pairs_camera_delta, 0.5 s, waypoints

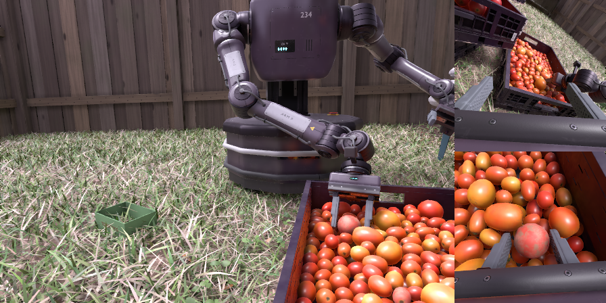R 278 168 686, -27 86 -43, -89 -6 45, 57. L 622 -56 829, -53 39 -75, -82 -47 33, 110. Camera 366, -4 -98 -19

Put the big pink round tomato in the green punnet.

R: position x=-1 y=+1 z=-1 rotation rx=+0.1 ry=+0.0 rz=+0.2 grip=-4 | L: position x=+0 y=+0 z=+0 rotation rx=-0.1 ry=+0.0 rz=+0.0
